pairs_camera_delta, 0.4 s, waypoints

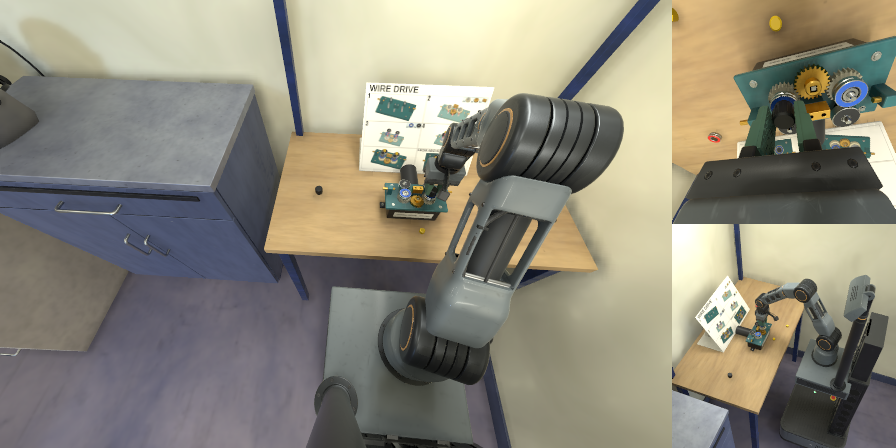R 304 -109 742, 0 50 87, -99 -10 6, 26. Base. Head 5 60. Camera 716, 0 -51 -86

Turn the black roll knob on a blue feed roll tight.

position x=+0 y=+1 z=+1 grip=+15 | base forward=+0 left=+0 turn_left=+0.0
